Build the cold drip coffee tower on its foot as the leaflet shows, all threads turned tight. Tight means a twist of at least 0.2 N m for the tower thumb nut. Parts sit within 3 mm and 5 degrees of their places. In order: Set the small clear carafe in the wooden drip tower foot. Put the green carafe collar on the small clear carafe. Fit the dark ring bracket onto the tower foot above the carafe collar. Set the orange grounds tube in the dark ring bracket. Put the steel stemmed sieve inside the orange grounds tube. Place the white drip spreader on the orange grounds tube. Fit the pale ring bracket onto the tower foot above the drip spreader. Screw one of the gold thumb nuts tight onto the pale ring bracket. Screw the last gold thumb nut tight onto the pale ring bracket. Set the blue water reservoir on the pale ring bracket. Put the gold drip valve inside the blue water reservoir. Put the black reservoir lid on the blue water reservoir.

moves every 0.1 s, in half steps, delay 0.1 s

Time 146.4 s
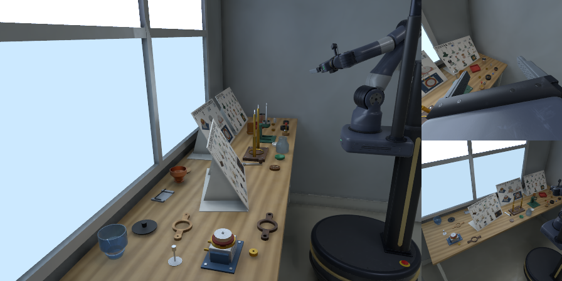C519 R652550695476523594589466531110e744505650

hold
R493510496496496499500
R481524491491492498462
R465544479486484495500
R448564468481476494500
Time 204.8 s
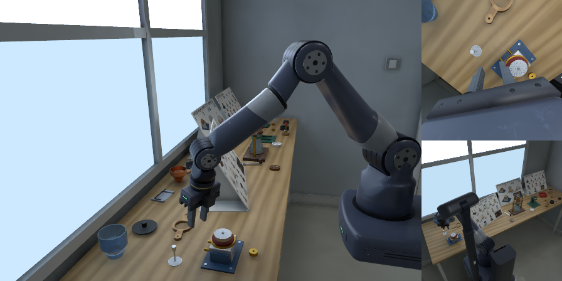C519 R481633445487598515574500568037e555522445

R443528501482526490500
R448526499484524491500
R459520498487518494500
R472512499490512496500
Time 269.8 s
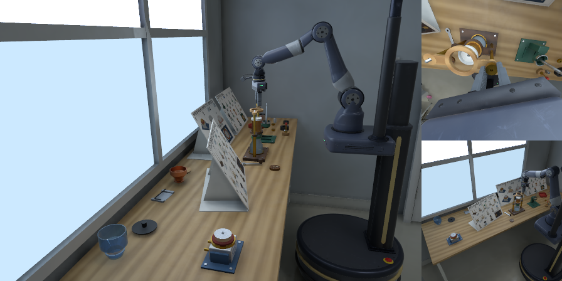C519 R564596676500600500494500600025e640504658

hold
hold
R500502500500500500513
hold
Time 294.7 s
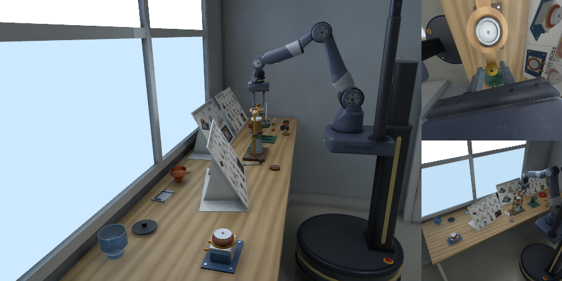C519 R564597676500600500400500493037e639504658

R501500501499398501500
R501498501500400500500
R501498501500400500500
R501500499500398500500
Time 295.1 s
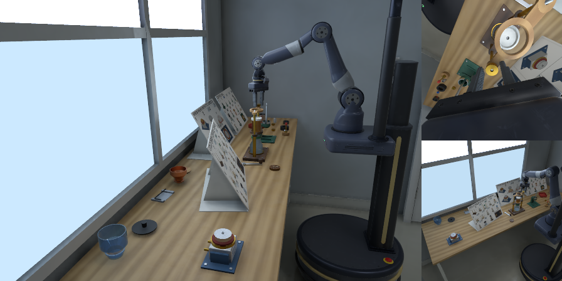C519 R564597676500600499433499426037e639504659

R503500500500400500500
R503498500500416500500
R501498501500440500500
R501498501500468500500
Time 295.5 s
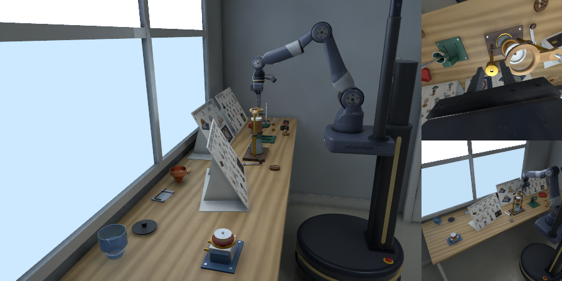C519 R564597676500600499488499401037e639504658

hold
hold
R501500501500500500462
hold
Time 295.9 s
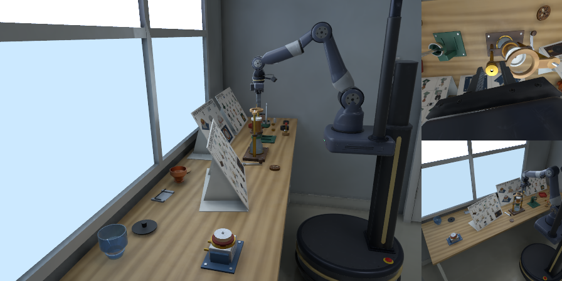C519 R564597676500600499493499400036e639504659

hold
hold
hold
hold
R501498501500504500500
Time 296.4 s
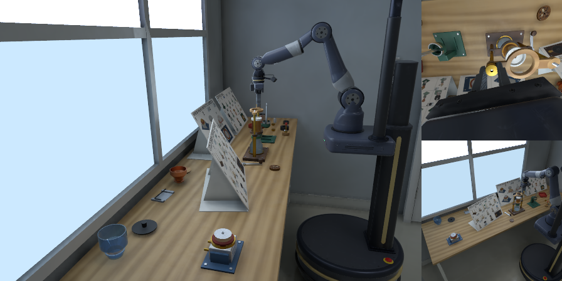C519 R564598676500600499493499400024e639504659

R501498501500522500500
R501498501501546501500
R501498501501572501500
R501498501500590500500
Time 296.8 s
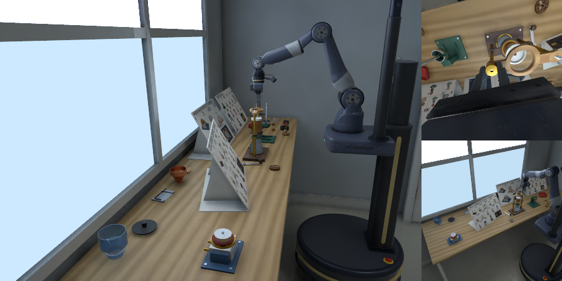C519 R564598676500600499470499405024e639504659

R501498501500598500500
R501498501500598500500
R501498501500598500500
R501498501500598500500
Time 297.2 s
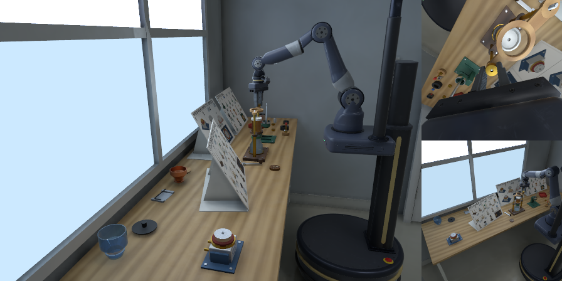C519 R564598676500600499419499442024e639504659

R501498501500600500500
R501498501500600500500
R501498501500600500500
R503498500500598500500
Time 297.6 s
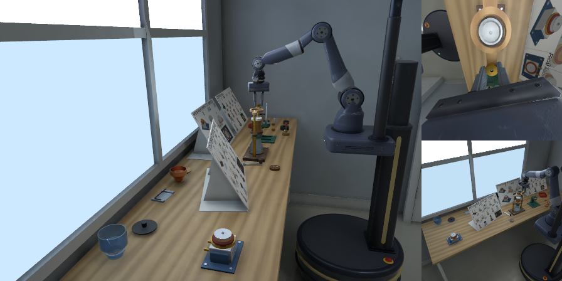C519 R564598676499600499401499512024e639504659

R503498500500598500500
R503498500500596500500
R503498500500584500500
R503498500499562499500
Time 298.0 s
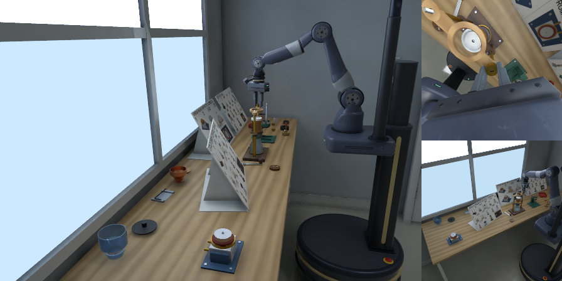C519 R564598676499600499439500580025e639504658

R503498500499536499500
hold
hold
hold
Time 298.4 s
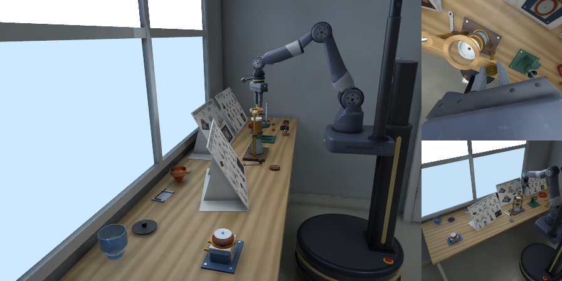C519 R564598676499600499458501591025e639504659

hold
R503498500500516500500
R503498500500530500500
R503498500500544500500
R503498500500554500500
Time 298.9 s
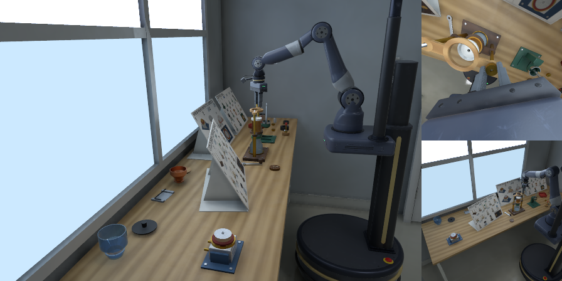C519 R564598676499600499471501596025e639504658

R503498500500550500500
R503498500500538500500
R501498501500522500500
hold
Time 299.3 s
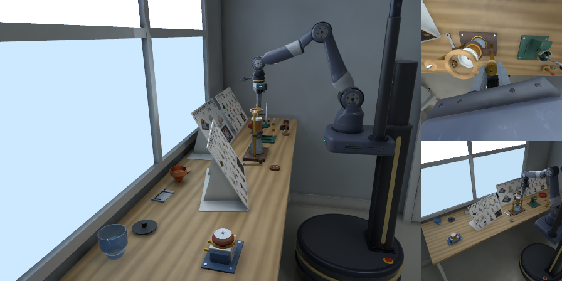C519 R564598676499600499502501600024e639504658

hold
R501498501500500500513
hold
hold
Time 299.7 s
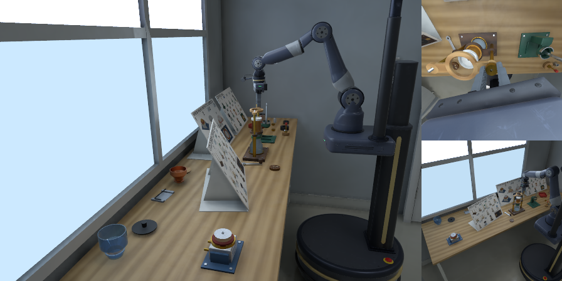C519 R564597676499600499503501600032e639504658

hold
hold
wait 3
R504482501
R508468509500494500500
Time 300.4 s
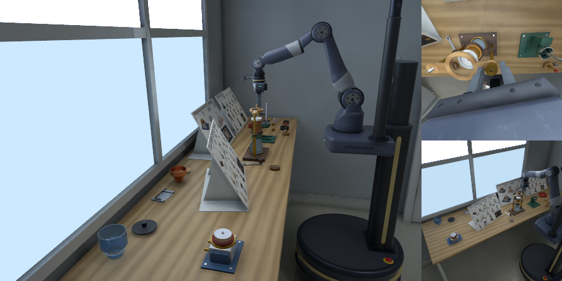C519 R564597676500600499504501600037e639504658

R526476537500478500500
R545494561500462500513
R556504576500452500500
R559508581500448500500
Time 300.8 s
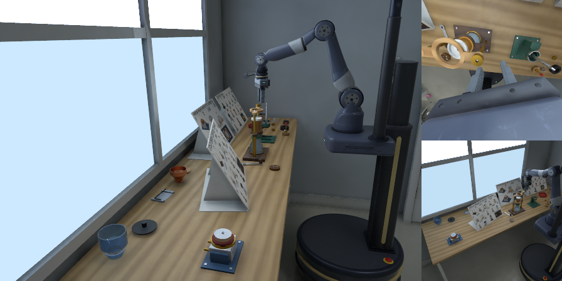C519 R571594686499600499484501599044e644502660

R559508581500448500500
R557508580500450500500
R557508577500450500500
R557510577501450499500
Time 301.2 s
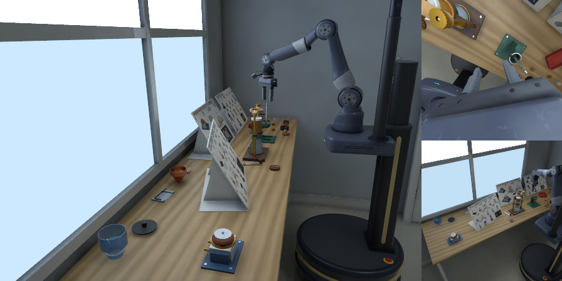C519 R584596706499600499443501582050e650501667

R557510577501450499500
R556508579500450500500
R556508579500448500500
R556510582500448500500
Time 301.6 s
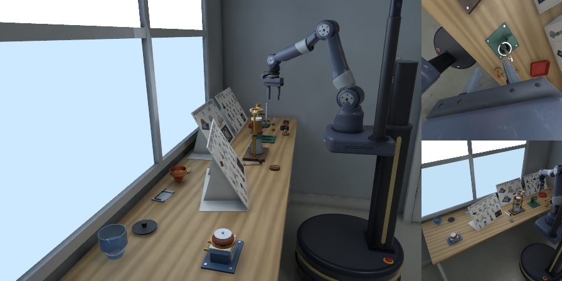C519 R596598723500600499417500555050e652502673

R553516579501448499500
R547522576501448499500
R541530574500444500500
R536538571500444500500
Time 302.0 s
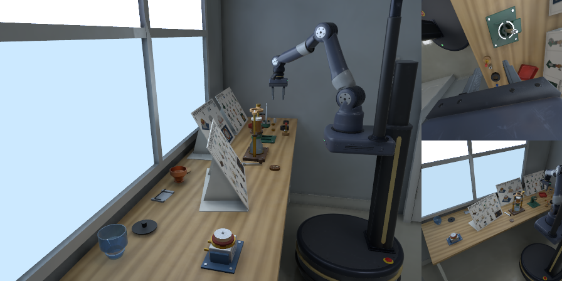C519 R606603740500600499402500518050e653505683

R530548569501444501500
R521556567501444501500
R514564560501444499500
R505572558501444499500
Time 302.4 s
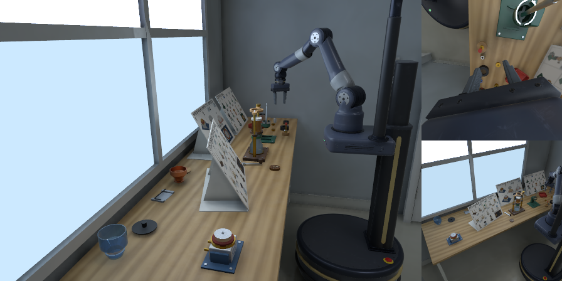C519 R611613754500600499402500481050e651510692

R498580554501444501500
R492586549501444501500
R489590546501444501500
R487588545501446501500
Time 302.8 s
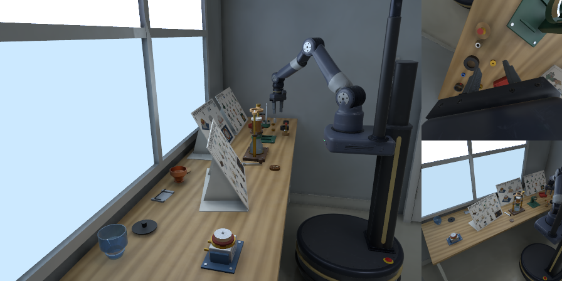C519 R609634767500600500421500438050e645526708

R488582540500452500500
R489568533500460500500
R492550525501470501500
R495530514501480501500
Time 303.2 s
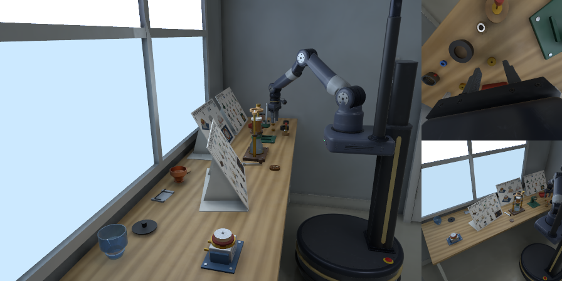C519 R607649775500600499444499417050e641539717

R498514506
hold
hold
hold
hold
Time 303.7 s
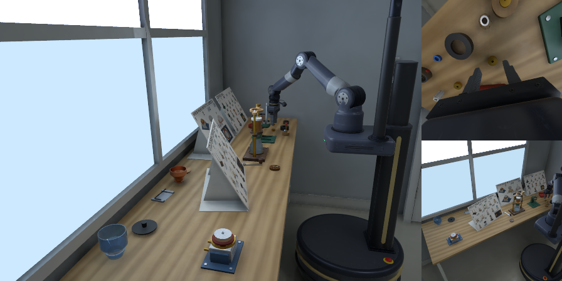C519 R606651775500600500447500415050e640541718

hold
R501498496
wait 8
R499516499
R497532500
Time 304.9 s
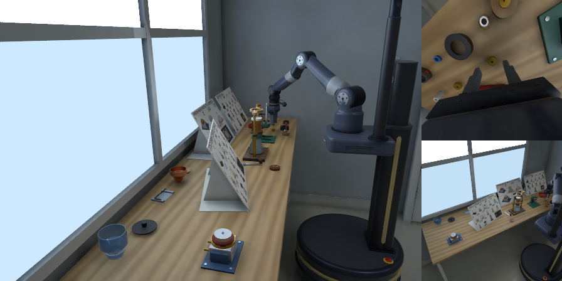C519 R606652775500600500447500415050e640542718

R497542500
R497542500
R499536499
R501524499
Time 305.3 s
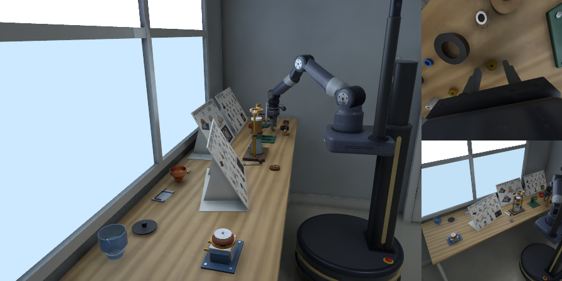C519 R605661775500600499447499415050e638548720

R501512499
hold
hold
hold
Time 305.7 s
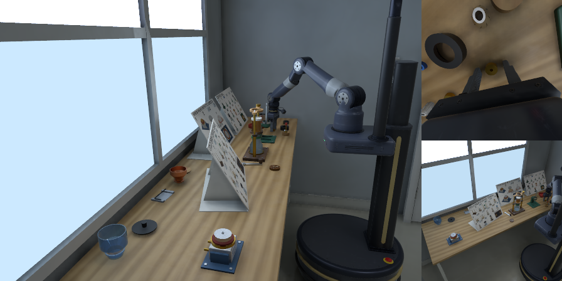C519 R605664775500600500447500415050e638549721

R501498499501500499460
R501498499501500499460
R501498499500500500460
R501498499500500500463
hold
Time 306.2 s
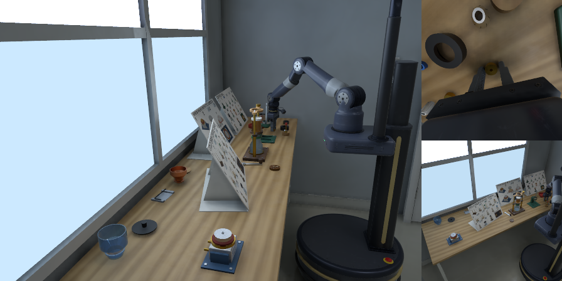C519 R605663775500600500447500415028e638549721

hold
hold
hold
R501480499
R502460494500496500500
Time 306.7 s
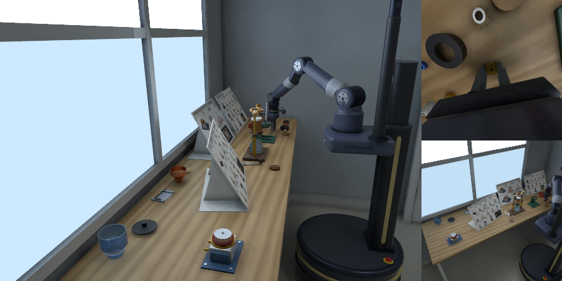C519 R605662775501600500447500415025e638548720

R507442474500480500500
R511432451500464500500
R514426435500452500500
R515426425499446501500
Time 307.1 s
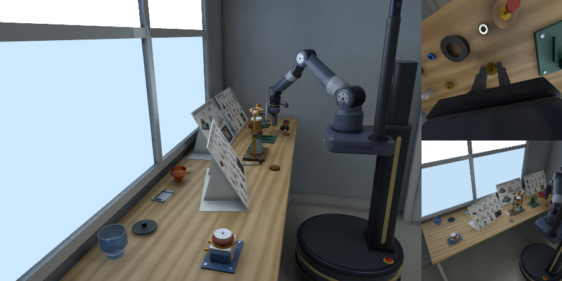C519 R608648766500600501470501405025e641533712

R514430424499446501500
R512430423499444499500
R506432420499444499500
R501438421499444499500
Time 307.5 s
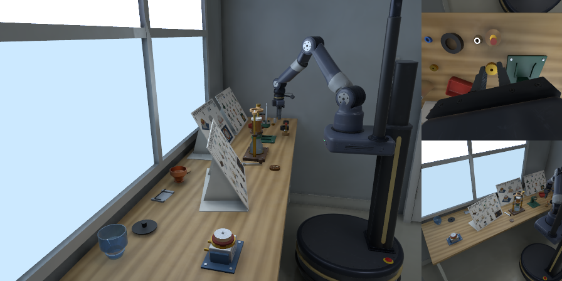C519 R610633750500600501511501401025e646517699

R493442417499444499500
R488444414499444499500
R481448416499446501500
R474452415499446501500
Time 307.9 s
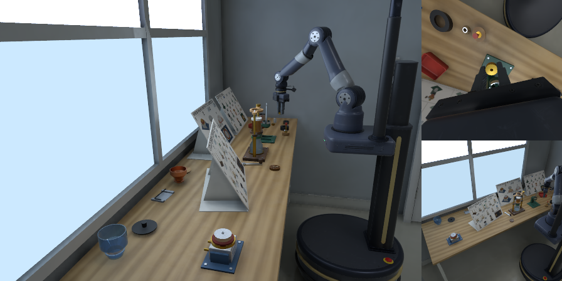C519 R607622732500600501550501414025e649507684

R469454411499444499500
R468456410499444499500
R466456411499444501500
R468456413499444501500
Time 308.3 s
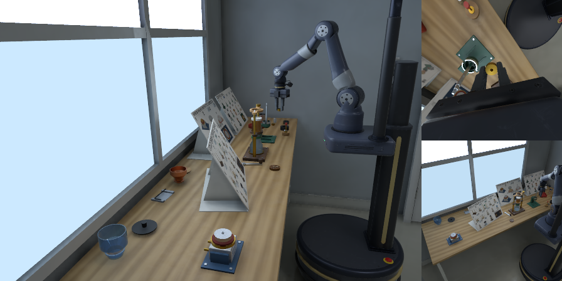C519 R602613714500600501578500438025e651502673

R466458411499444499500
R465458410499444499500
R465458413499446501500
R465456413499446501500
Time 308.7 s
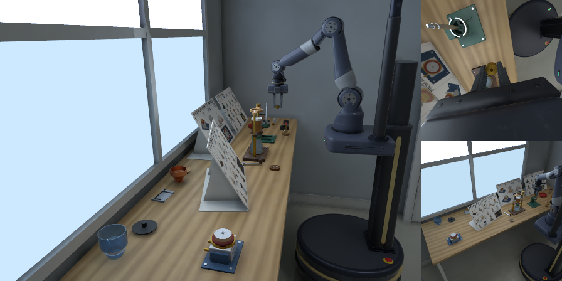C519 R593603692500600501598500481025e656498660

R464460414499446499500
R458464418499446499500
R452468418499444501500
R448472420499444501500
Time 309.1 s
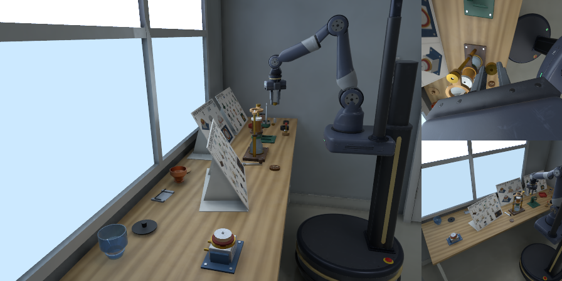C519 R586596676500600501599500517025e657497655

R444476424497446500500
R437480426497444500500
R433486430500444500500
R431490433500446500500
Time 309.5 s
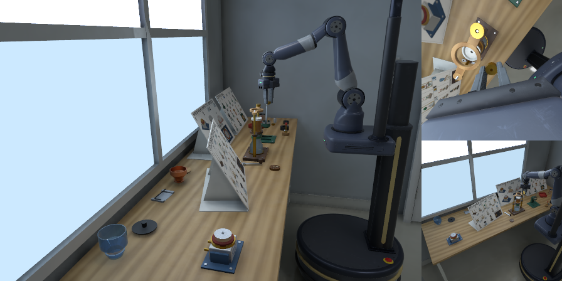C519 R572590657500600500579500561025e649499651

R433494440499450501500
R439498451499458501500
R454498465499470501500
R472498478499480501500
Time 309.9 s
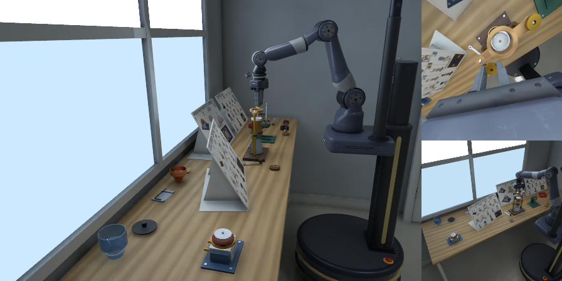C519 R559590646500600500558500582025e641502648

R488498489499490501500
hold
R501498501500500500500
hold
hold
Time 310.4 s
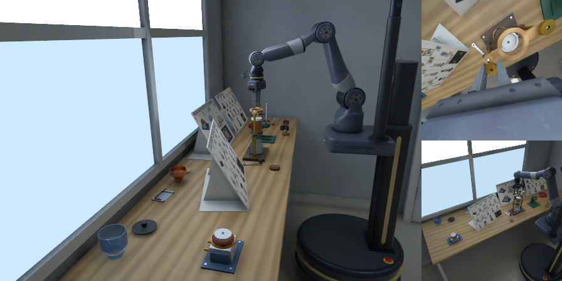C519 R557590644500600500552500585025e637504647

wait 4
R496506499
R490512499
R490514499
R494512500
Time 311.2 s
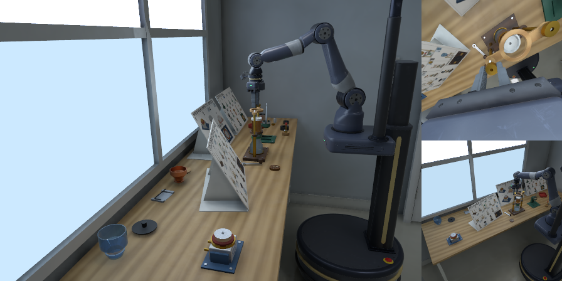C519 R555592644500600500552500585025e635505647

R500508500
hold
hold
hold
R501498501
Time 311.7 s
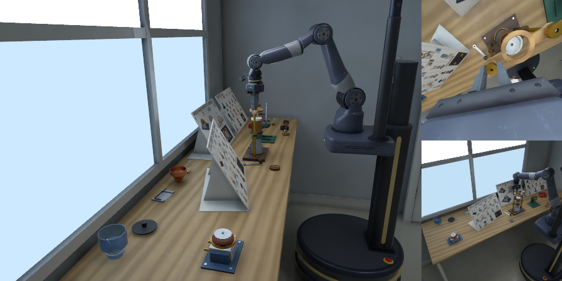C519 R554593644500600500552500585025e634506647

hold
R502498504
hold
R503498503
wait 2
R503502500499500501500
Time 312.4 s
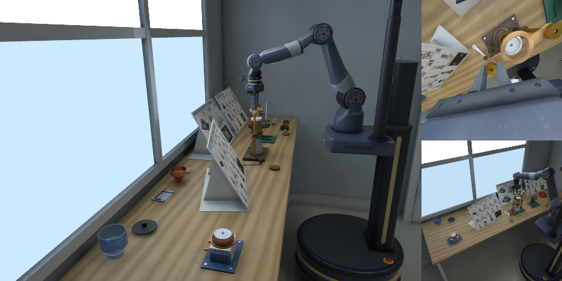C519 R555593644500600500552500585025e634506647

R501506499
R501508499
R503510500
R501510501
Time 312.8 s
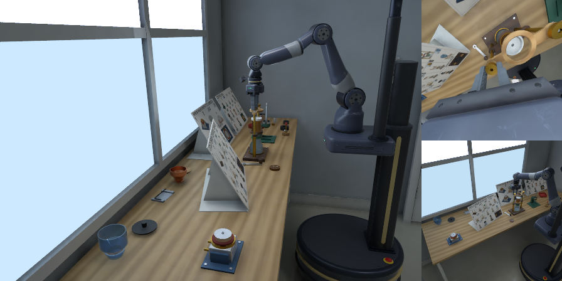C519 R555595644499600499552501585025e634506647

R501508501
hold
hold
R501502501500524500500
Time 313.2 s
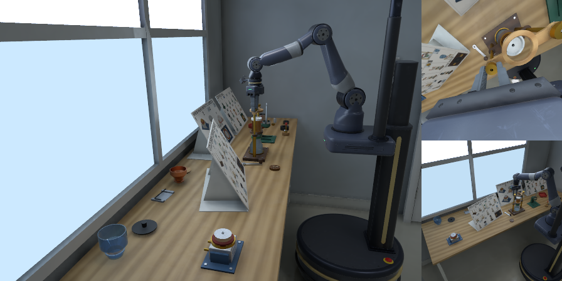C519 R555596644499600499552501585025e634506647

R501502501500550500500
R501502501500576500500
R501502501499594499500
R503502503499604499500
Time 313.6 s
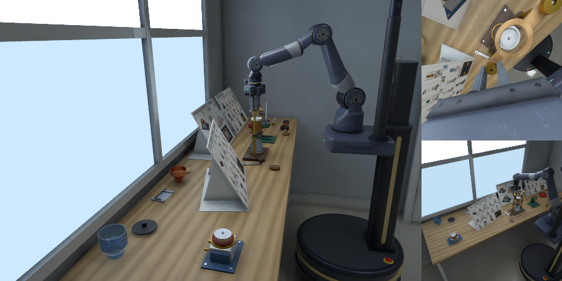C519 R555596643499600499583501556025e633506647

R503502503500606500500
R503502503500604500500
R503502503500604500500
R503502503500604500500
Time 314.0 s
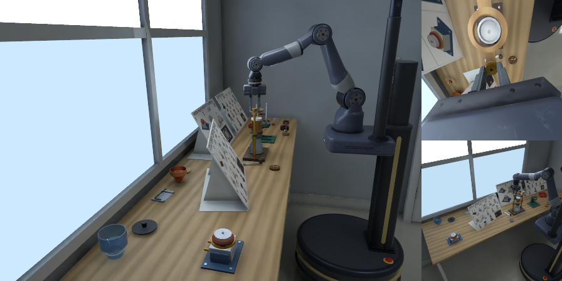C519 R554596643499600499596501472025e633506647

R503502503499606499500
R503502503499604499500
R504502501500602500500
R504502501500604500500
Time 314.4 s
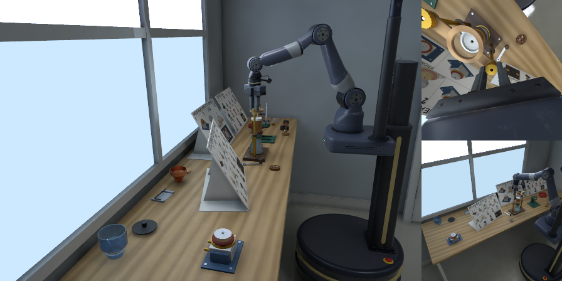C519 R554596644499600499549500413025e633506647

R504502501499606499500
R504502501499606499500
R504502501499606499500
R504502501499604499500
